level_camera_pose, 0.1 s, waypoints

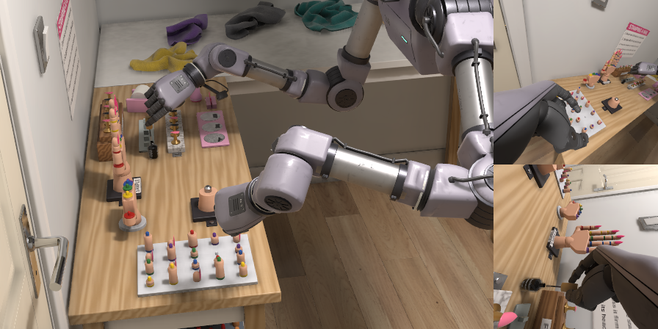R -276 840 1821, -74 66 16, -33 -14 -93, 3, tips 16 32 124, 21 57 125, 5 45 63, -12 43 56, -28 41 50. L -35 767 1259, 20 69 70, 98 -16 -13, 23, tips 15 -20 125, 23 -73 125, 5 -43 74, -11 -40 66, -27 -38 59. Base. Camera 949, -2 47 88, 100 5 0
R431710705426566516467486407003t500500500i500500500m500500500r500500500l500500500 L491692565520569570598484487023t500500500i500500500m500500500r500500500l500500500 B500500500

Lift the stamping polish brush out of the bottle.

R431710705426566516467486407000t503514495i499487495m500499500 L491692565520569570598484488024t499500499
